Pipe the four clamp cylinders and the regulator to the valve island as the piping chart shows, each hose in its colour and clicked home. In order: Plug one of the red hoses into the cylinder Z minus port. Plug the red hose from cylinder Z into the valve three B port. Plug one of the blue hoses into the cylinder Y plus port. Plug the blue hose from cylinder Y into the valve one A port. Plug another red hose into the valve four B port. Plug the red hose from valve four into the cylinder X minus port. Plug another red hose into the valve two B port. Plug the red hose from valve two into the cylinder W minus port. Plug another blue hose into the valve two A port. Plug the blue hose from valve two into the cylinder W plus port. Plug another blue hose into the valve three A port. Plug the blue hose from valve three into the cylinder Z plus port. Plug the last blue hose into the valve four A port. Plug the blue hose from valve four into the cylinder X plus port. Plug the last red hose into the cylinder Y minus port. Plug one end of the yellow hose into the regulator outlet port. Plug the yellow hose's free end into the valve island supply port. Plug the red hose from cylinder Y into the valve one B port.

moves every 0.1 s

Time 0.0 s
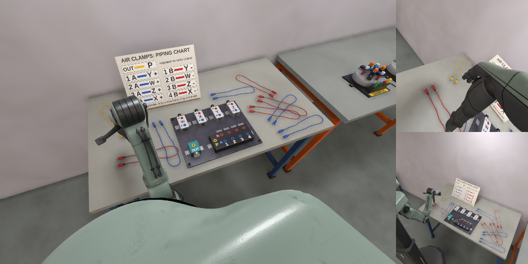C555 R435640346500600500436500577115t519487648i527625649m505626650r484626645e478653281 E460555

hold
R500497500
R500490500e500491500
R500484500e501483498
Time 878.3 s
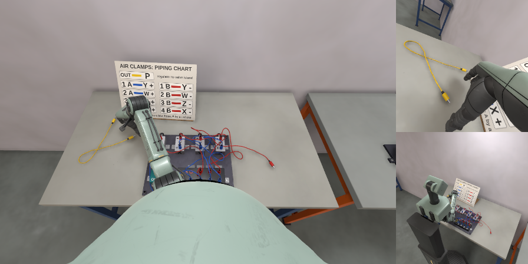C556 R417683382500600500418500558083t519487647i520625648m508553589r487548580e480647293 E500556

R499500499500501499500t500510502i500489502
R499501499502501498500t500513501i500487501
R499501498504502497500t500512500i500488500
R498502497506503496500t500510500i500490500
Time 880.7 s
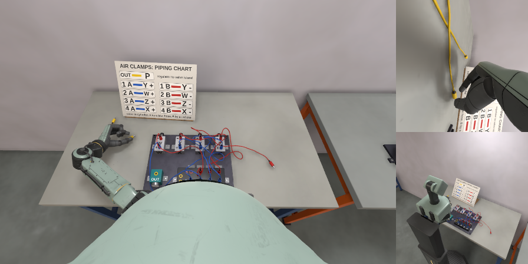C556 R411693375569557544448497585010t520535649i521576650m508553590r487548580e460647275 E500556

R499512499504501494500
R499511499503500495500
R499509499
R499506500501500499500
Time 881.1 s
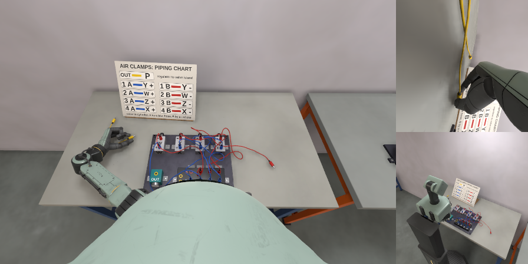C556 R411696375573551546449497586010t519535649i521576650m508553590r487548580e456645276 E500556

R501504500500500499500
hold
hold
Rt501504500i500499500
Rt501506500i500496500
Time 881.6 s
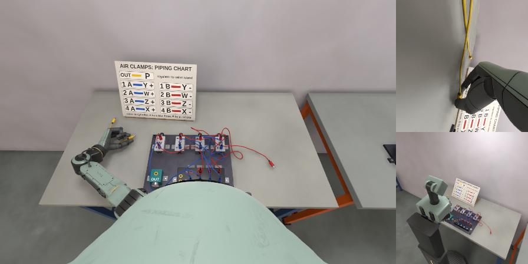C556 R411696375574550546449497586010t518536649i521576650m508553590r487548580e455644277 E500556

hold
Rt501506500
Rt501505500i501494500
Rt501505500
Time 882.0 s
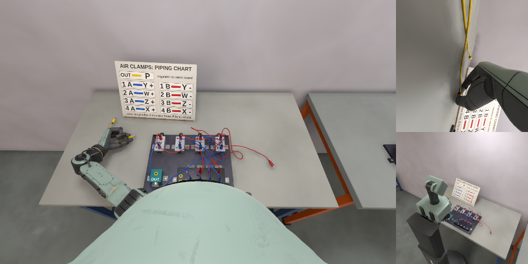C556 R410696375573550546448497586002t519542649i521574651m508553589r487548580e455644277 E500556

Rt501505500i501493500
Rt501506498i501492498r500500499
Rt502513495i503485494m500500496r500500497
Rt503520492i504478491r500500496
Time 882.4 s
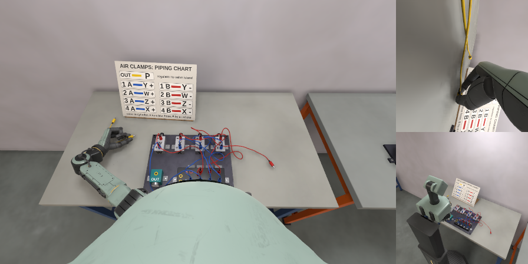C556 R410696375573550546448497586000t519545649i521573651m508553589r487548579e455644277 E500556

hold
Rm500500496r500500496
R502502499
R502498499m500500496r500500497
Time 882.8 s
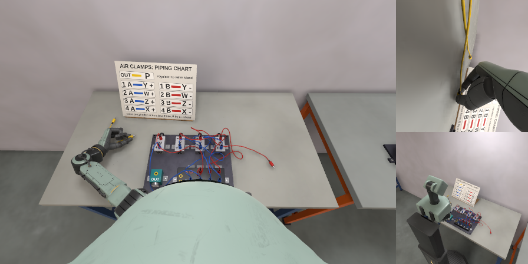C556 R411696375573550546448497586000t519546648i521572650m508553583r487548574e456644277 E500556

R501492500t502518493m500500496r500501497
R500483500t502514495i503483494r500501497
R501480500t501508498i502489497m500500496r500501497
R501484500t501508498m500500497r500501497
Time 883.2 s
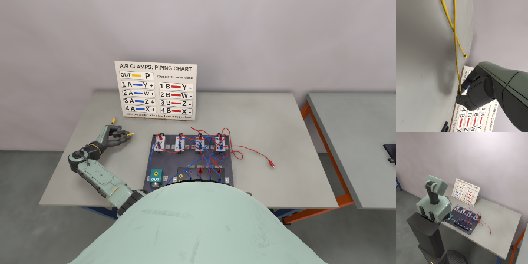C556 R411689375573550546448497586000t519544649i522572650m508553579r487549570e457646276 E500556

R500490500i501490497m500500497
Rm500501498r500501498
R500499500
hold
hold
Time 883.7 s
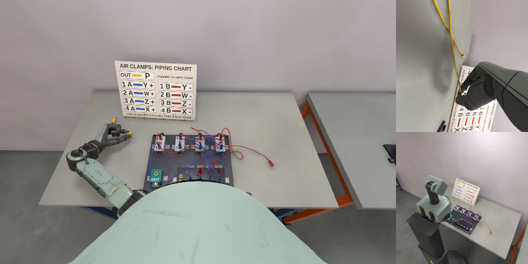C556 R411688375573550546448497586000t519544649i521571650m508554576r487551568e457646276 E500556

R500497499
R500495499500500501500
R501492498499500502500
R502487497498500503500
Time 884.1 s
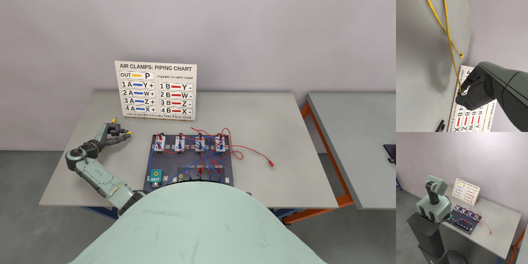C556 R411685374573552545448497586000t519544649i521571650m508554576r487551568e458646275 E500556

R503483496497500504500
R503480495497500505500t502511496i502490497r500501500
R504477493497499507500t502513495i502488496
R505476491495499509500t502515495i502486495
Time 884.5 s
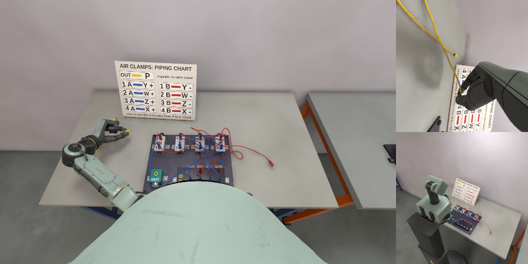C556 R412677371567560544448497585000t519544648i522571650m508554576r487551568e462649273 E500556

R508475489494500510500t502517494i503484494
R510475488493501511500t502519494i503482494
R513477486492501512500t502521493i503481493
R514479484491500514500
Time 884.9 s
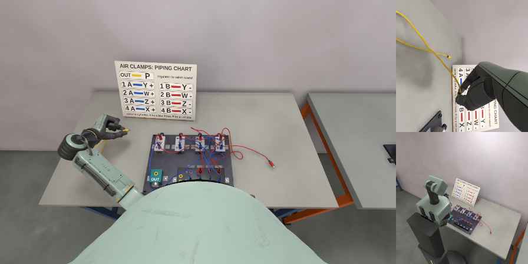C556 R416667366555575537448496585000t519545648i521571650m508554576r487552568e467652272 E500556

R516481482491500515500i503480493
R518482481490501516500
R520484481489501517500
R521487480489500517500
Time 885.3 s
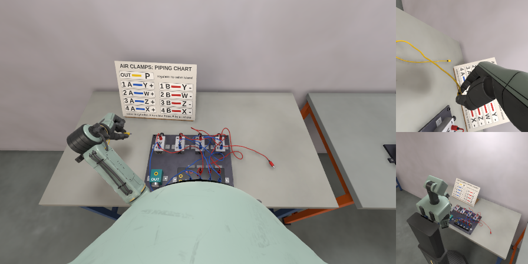C556 R423659357534591525448496586000t519545648i521571650m508554576r487552568e475655270 E500556

R523490480488500517500
R525492481488501516500
R526493481488501516500
R526495481488500516500
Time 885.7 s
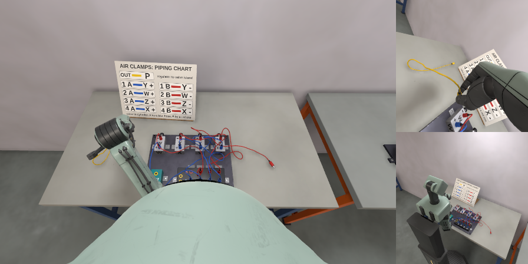C556 R431656348512599511449496586000t519545648i521571650m508554576r487552568e485658268 E500556

R528498481488500516500
R530501481488500516500
R530503482489500515500
R530505483489500514500
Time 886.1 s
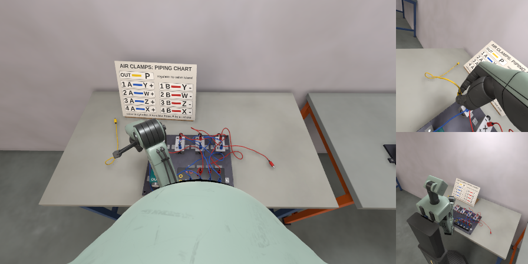C556 R444655337484599493449498586000t519545648i521571650m508554576r487552568e496660262 E500556

R529506484489500513500
R528507486490500511500
R526509488492500509500
R523511490493500507500
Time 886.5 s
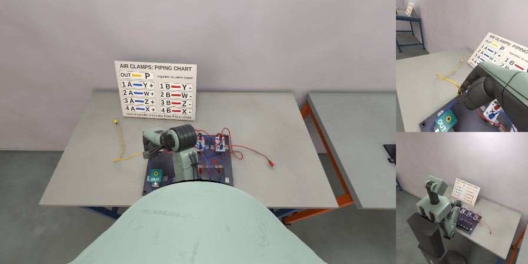C556 R455658330467592480449501586000t519545648i521571650m508554576r487552568e502662253 E500556

R519513491494500505500
R515514493495500504500
R511513494496500503500
R508511496
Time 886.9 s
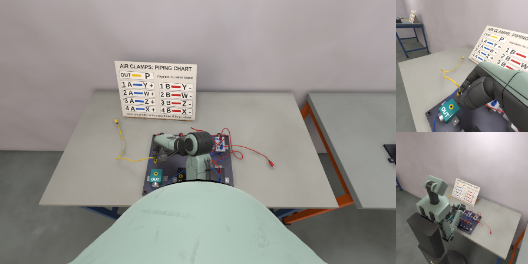C556 R462663327460588473448503586000t519545648i521571650m508554576r487552568e503662247 E500556

R505510497499499500500t503516494i503483494
R503508498499499500500t502510497i502489497m500500499r500500499
R501506499499500500500t502508497i502491497
R499504499
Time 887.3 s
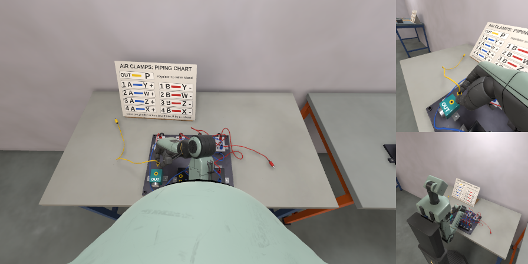C556 R464667326460587471448504585000t519544649i522572651m508554575r487552567e503662245 E500556

Ri501490497
Ri501491497
hold
hold
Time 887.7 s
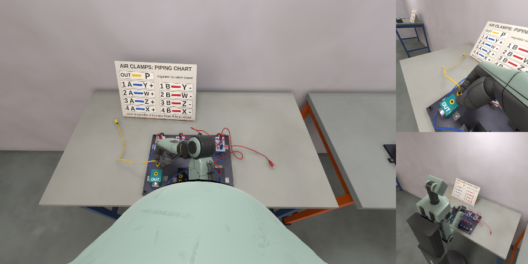C556 R463668325460587471448504585000t520544648i521571650m508554575r487552567e503662244 E500556

hold
R498503499501500501500
R495506497
R492510493502500502500
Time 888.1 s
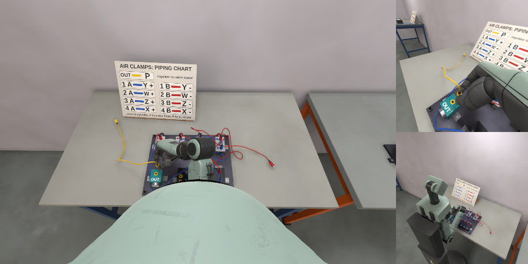C556 R463669325459587472448503585000t520544648i521571650m508554575r487552567e503662242 E500556

R490512492504500503500
R492514493503500503500t501511497i501490497m500500501
R494513495502500502500r500500501
R497509498t501510497i501491497
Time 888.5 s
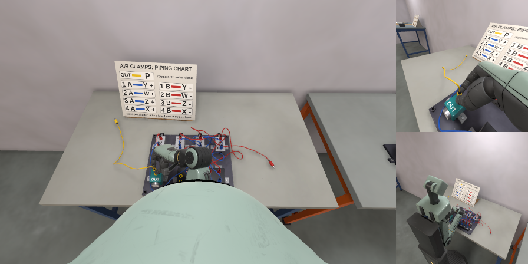C556 R458675322456586475448498585000t520544648i521571650m508554576r487552567e503662234 E500556

R499506500
hold
hold
hold
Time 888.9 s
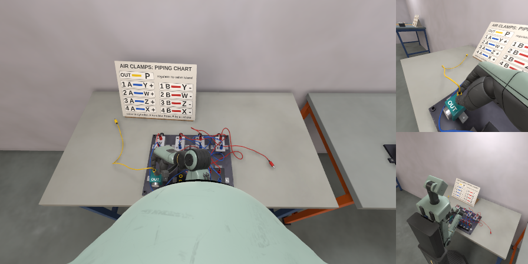C556 R458676322456586476448498585000t520544648i521572650m508554576r487552568e503662233 E500556

R501500500
hold
R500500500
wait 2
R500501500
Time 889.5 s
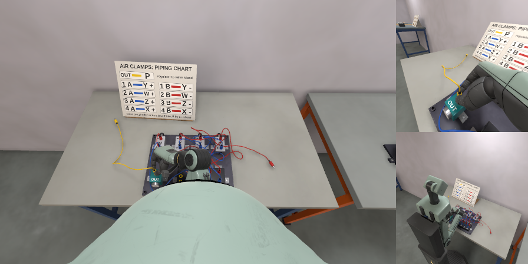C556 R458676322456586476448497585000t520544648i521572650m508554576r487552568e503662233 E500556

hold
R499502500
R499503500499500500500
R500503500
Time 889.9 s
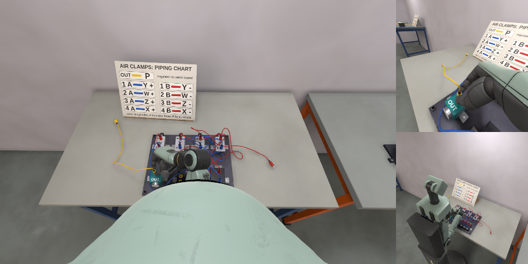C556 R458677322456586475448498585000t520544648i521572650m508554576r487552568e503662233 E500556

R500502500
R500503500
Rt500510497i501490497
R500503500t500512496i502488496
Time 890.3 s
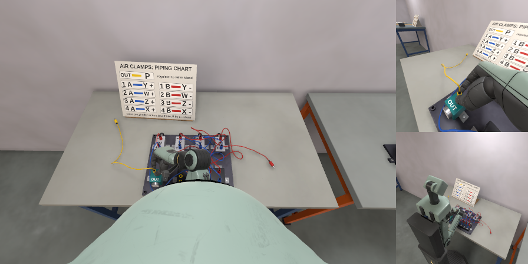C556 R458678322456586475448498585000t520544648i521572650m508554576r487552568e503662233 E500556

Rt500514496i502485496
Rt501516495i503484495
Rt501518494i503482494
Rt501520493i504480493
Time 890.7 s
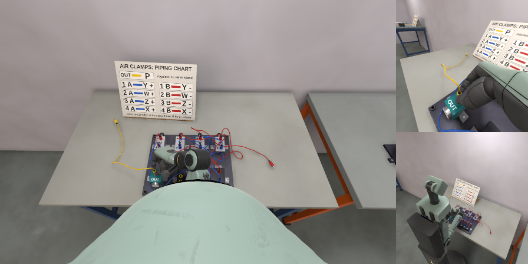C556 R458678322456586475448498585000t520545648i522571650m508554576r487552568e503662233 E500556

hold
hold
hold
R500503499
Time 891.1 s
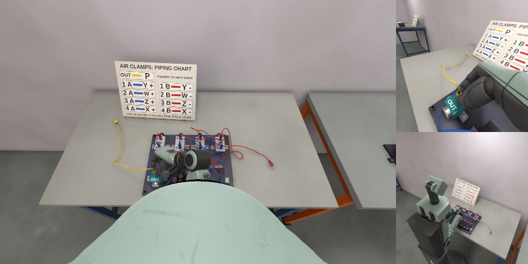C556 R458678322456586475448498585000t520545648i523571650m508554576r487552568e503661233 E500556

hold
R500504499
R500505499
R500506499
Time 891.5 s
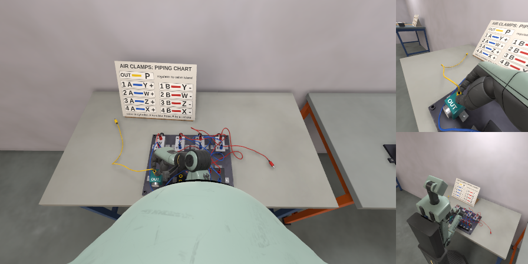C556 R458679322456586475448498585000t520545648i523571650m508554576r487552568e503661232 E500556

R500505500
R500505500
hold
R499504499
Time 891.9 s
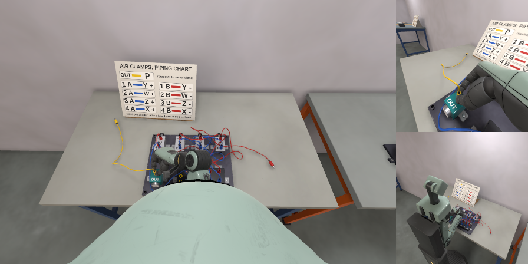C556 R458679322456586475448498585000t520545648i523571650m508554576r487552568e503661232 E500556

hold
hold
R500502500t502515495i501485495
R500500500t501505499i500495499
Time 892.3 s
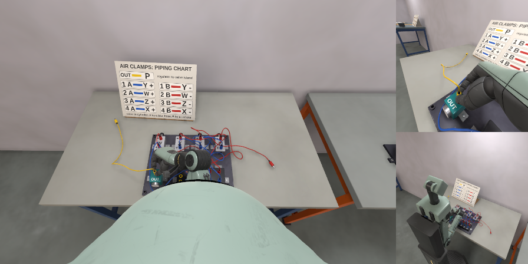C556 R458679322456586475448498585000t520545648i523571650m508554576r487552568e503661232 E500556

Rt500499500i500501500
R499500500
Rt500499500i500501500
R498500500
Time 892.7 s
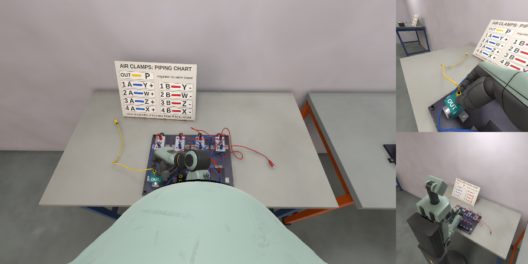C556 R458679322456586475448498585002t520543649i523573651m508554576r487552568e503661232 E500556

R498500500t500498500i500502500
R498500500t500498499
Rt500498499
Ri500500499
Ri500499500
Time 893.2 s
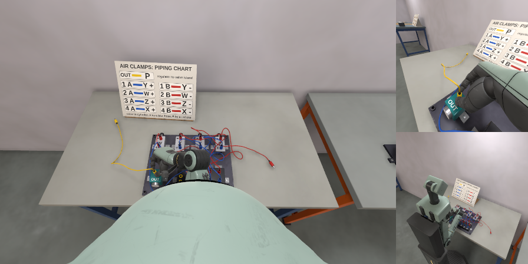C556 R458679322456586475448498585005t519540648i523574650m508554576r487552568e504661232 E500556

Rm500499502r500499502
Rt500500501i498499500m499498514r500497512
R499500499t500503501i498496500
Ri499494500
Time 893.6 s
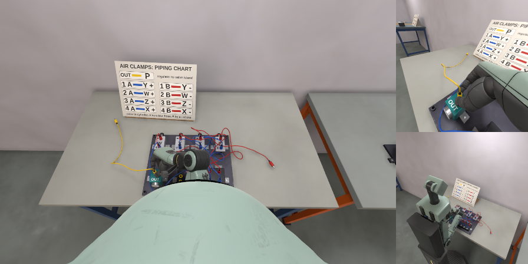C556 R457679322456586475448498585002t519541649i521572651m508552589r487548578e504661232 E500556

Rt500505500i500494500m500501503
Rt501506498i501493498m500501500
R500500500t502520493i503481492m500500497r500500497
Rt504531486i506470485m500500496
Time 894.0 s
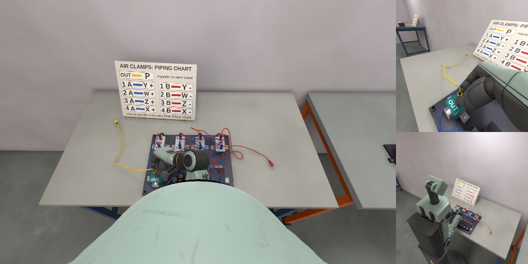C556 R457679322456586475448498585000t519542649i521569650m508552588r487549578e504661232 E500556

R500500500t505535484i507466483r500500496
Rm501500496r500500497
R501502500t505534485m500500496r500500497
R501504500r500500497
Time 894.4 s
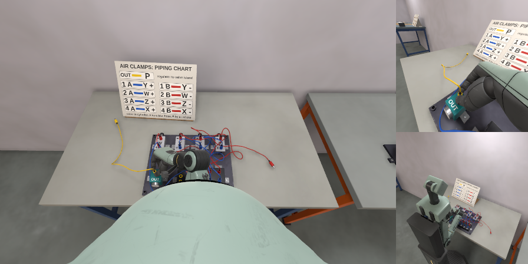C556 R457679322456586475448498585000t519543648i522569650m508553583r487549574e504661232 E500556

R501506500m500500496r500501497
R501508500
R500509500m500500496r500501497
R500509500
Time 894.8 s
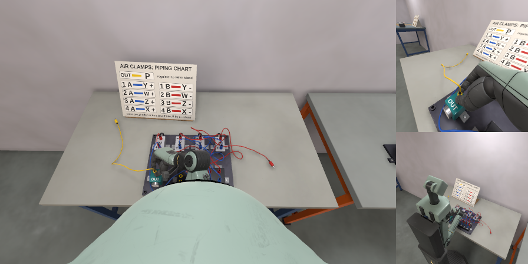C556 R457680323455586475448497585000t520543648i522569650m508553580r487550571e503661232 E500556

R500509500m500500497r500501497
hold
Rm500501498r500501498
hold
hold
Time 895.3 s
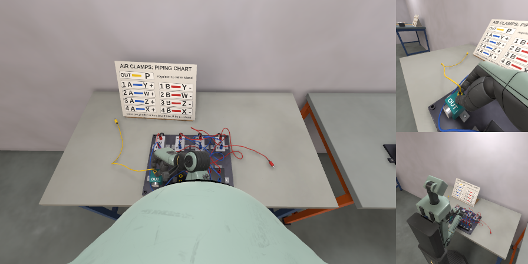C556 R457681323456586475448498585000t520543648i522569650m508554576r487551568e503661232 E500556

R500502500t502518494i503482493
R500499500t500501500i500499500m500499501r500500501
R500499500t500499500i500501500
R500499500
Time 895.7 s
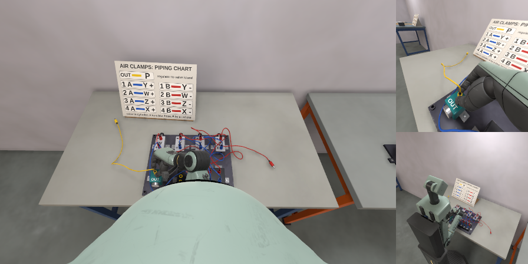C556 R458680322456586475448498585002t519541649i521571650m508553577r487551568e504661232 E500556

R501497501t501500499i500500499
R502495502t501500499i500500499
R504489503t500496500i499504500
R506483504t500493500i499508500m500498504r500498505
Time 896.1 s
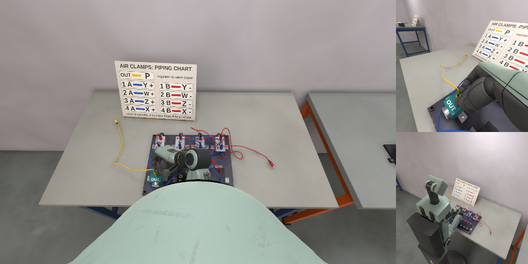C556 R459676323456586475448498585005t520539648i521573650m508553577r487551569e503662233 E500556

R509476505i499507500m500499509r500499506
R510470506t500497500i500503500m500500508r500499507
R510468507m500501505r500499506
R509470506m500500503r500499505
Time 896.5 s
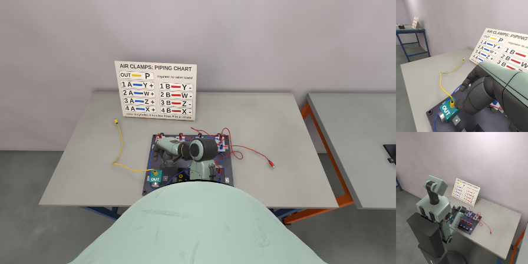C556 R463663326456586475448498585012t520534648i521578650m508552586r487549577e503662242 E500556

R507478504m500500503
R504486502
Rm500501502r500500501
R500499500
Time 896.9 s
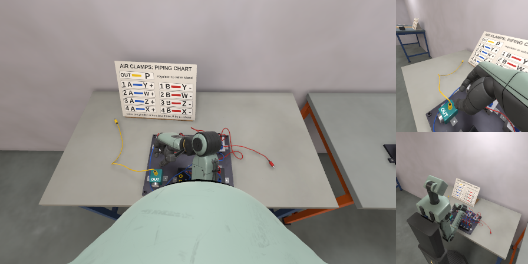C556 R465658327456586475448498585011t520534648i521578650m508552589r487549579e504662248 E500556

R500500500
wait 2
Rt500499501i499502501
Rt499489502i498514502
Rt499472503i498530502
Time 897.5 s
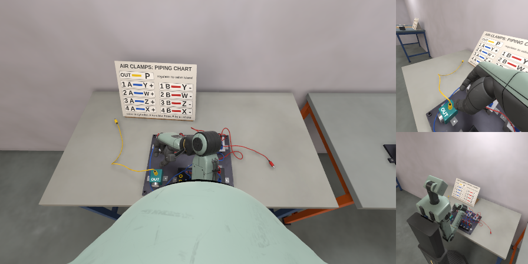C556 R465658327456586475448498585021t519529650i520586652m508553589r487549580e504662248 E500556

Rt500461500i499540498
Rt501463497i501533496
Ri501518496
hold
